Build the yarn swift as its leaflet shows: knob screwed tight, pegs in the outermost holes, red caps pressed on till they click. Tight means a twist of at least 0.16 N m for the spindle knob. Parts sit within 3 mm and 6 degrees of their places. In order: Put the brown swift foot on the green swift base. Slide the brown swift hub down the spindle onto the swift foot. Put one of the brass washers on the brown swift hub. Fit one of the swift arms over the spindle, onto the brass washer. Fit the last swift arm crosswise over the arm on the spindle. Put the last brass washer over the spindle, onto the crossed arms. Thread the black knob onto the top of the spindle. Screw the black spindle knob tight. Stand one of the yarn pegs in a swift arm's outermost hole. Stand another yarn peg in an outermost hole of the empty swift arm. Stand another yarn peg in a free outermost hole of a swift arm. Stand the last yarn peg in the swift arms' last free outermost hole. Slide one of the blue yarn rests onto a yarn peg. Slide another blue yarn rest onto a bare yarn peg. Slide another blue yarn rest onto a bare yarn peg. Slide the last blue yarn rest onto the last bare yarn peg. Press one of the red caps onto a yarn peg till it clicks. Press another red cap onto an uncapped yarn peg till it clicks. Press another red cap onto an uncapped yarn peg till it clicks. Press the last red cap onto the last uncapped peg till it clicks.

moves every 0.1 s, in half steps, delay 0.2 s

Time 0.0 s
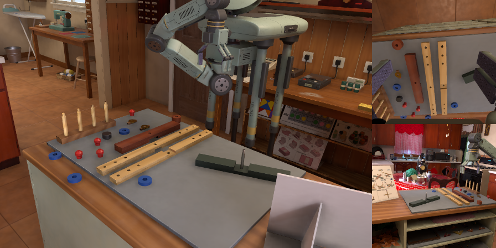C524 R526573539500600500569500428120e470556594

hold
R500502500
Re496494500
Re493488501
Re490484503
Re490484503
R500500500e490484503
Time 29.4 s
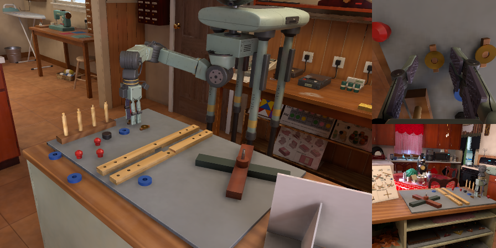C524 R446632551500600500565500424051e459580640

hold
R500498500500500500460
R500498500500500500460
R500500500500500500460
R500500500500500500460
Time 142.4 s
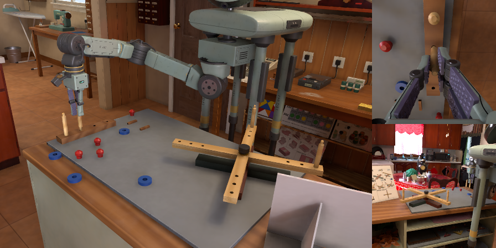C524 R402611518500600500425500566011e448572594

R557464476
R578468467
R593474462
R599480458
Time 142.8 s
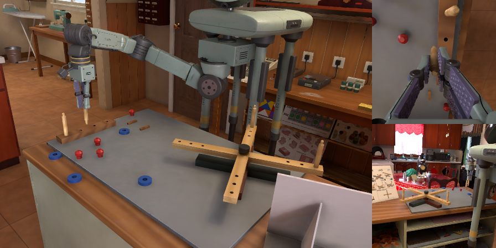C524 R412603514500600500425500566011e450567593

R599484458
R601486459
R601486459
R604486458
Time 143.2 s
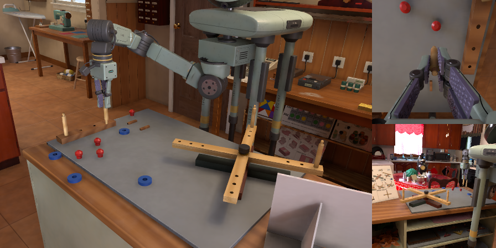C524 R433599505499600500425499566011e451562591

R602486457
R599488458e500484459
R599488458e488504445
R602486457e493500439
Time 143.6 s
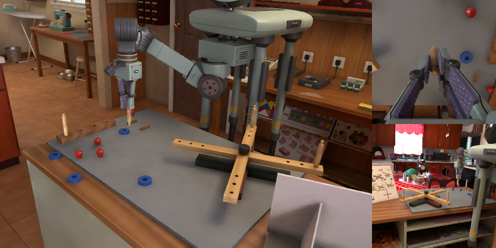C524 R456596496499600500425499566011e453556585

R602488457e502488436
R604490458e500498426
R599494458e502500425
R586502464e505500431
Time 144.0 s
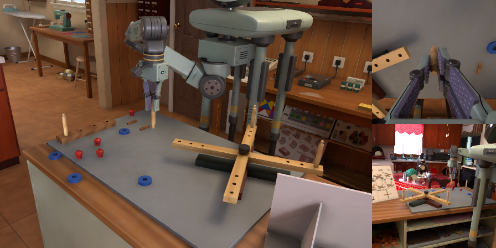C524 R478593487499600500425499566011e452554573

R570508472e500514437
R544514481e496520457
R523518490e496514477
R510512497
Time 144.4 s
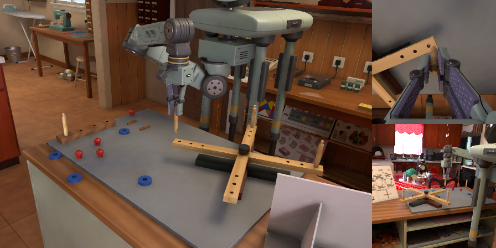C524 R496594480500600500425500566011e452555557

hold
hold
hold
R501510498
R501520498
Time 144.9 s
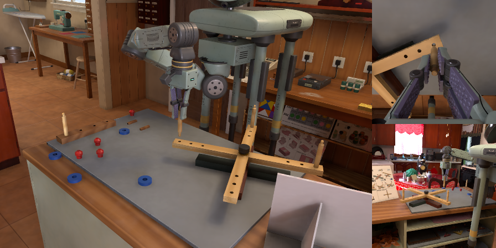C524 R497596479500600500425500566011e452557554

R500532500
R500536500
R500530500
R500520500
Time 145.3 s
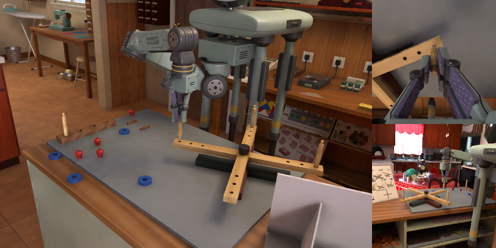C524 R498600479500600500425500566011e451559554

hold
hold
R500500500
hold
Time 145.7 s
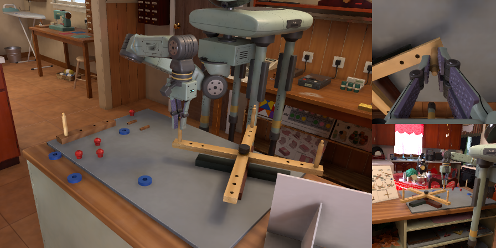C524 R498605479500600500425500566011e450560554

R500500500500500500523
hold
hold
hold
hold
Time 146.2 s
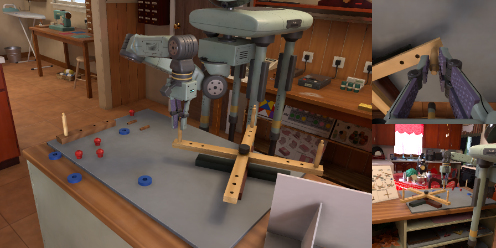C524 R498605479500600500425500566019e450560554

hold
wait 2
R500498500
R500480500
R500460500
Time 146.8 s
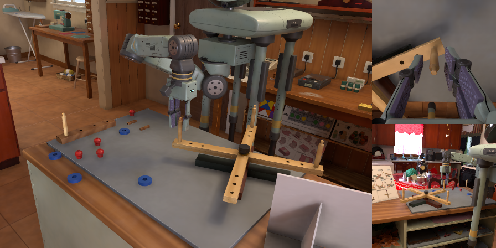C524 R498605479500600500425500566034e450560554

R500444500
R496440500500500500503
R481450505
R463466511
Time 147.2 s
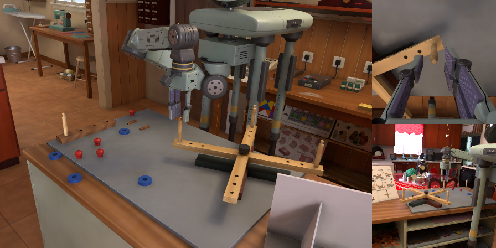C524 R497595479500600500425500566034e452557554

R438480516500500500495
R416490522
R401498527e482530544
R395502529502500501505e483532543
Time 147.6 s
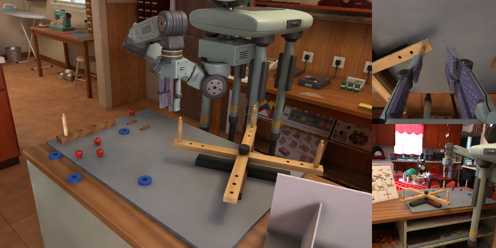C524 R487588482500600500425500566037e452556559

R394508526e488524545
R394512526e500500552
R394512528e501498550
R394510528
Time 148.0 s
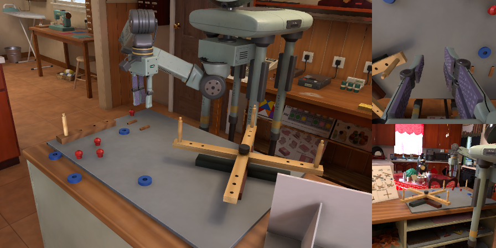C524 R464589488501600500425501566032e448562569

R394512528
R396512527e502504527
R396512527e508490523
R395510529e504496512
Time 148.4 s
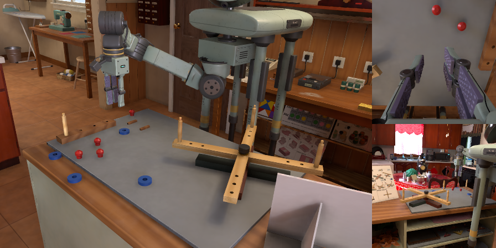C524 R441592494501600500425501566032e448564577

R392512527
R393514525
R395516524
R397518525
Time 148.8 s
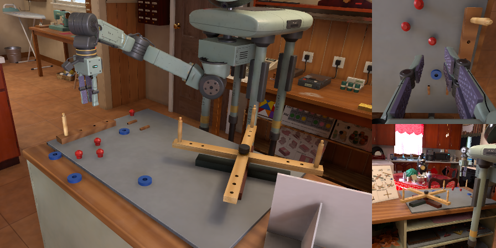C524 R418594500501600500425501566032e448564579

R408524523
R425528519
R455526510
R475522503
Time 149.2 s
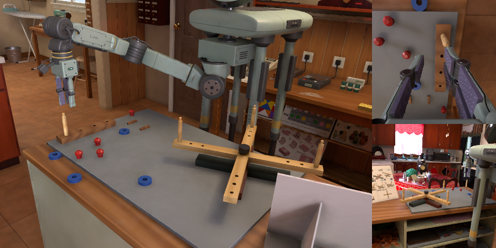C524 R397599506501600500425501566032e447567575

R490512498
hold
hold
hold
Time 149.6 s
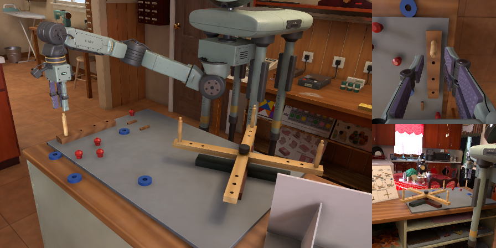C524 R392603507500600500425500566032e446569574

R500512500
R500528500
R500544500
R500550500
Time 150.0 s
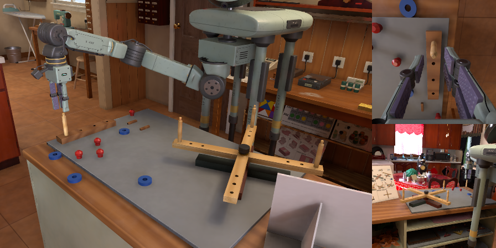C524 R392604507500600500425500566032e446569574

R500546500
R500534500
R502522501
R500512500
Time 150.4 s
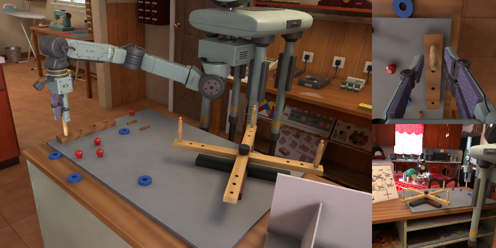C524 R392614507500600500425500566032e444574577

hold
R500502500
R500500500500500500468
hold
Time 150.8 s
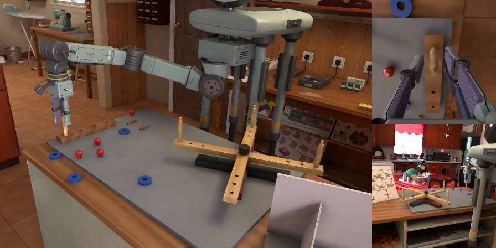C524 R392616507500600500425500566032e444576578

hold
hold
hold
hold
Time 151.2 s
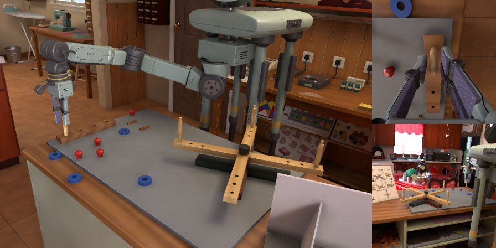C524 R392616507500600500425500566017e444576578

hold
hold
hold
hold
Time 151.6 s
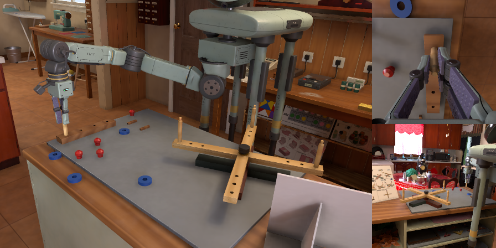C524 R392616507500600500425500566011e444576578

R500484500
R502468501
R505458498
R512458492
R528462479
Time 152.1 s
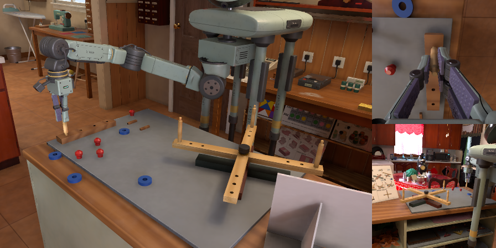C524 R392613507500600500425500566011e444574577

R546468467
R566474455
R578478447
R587482440
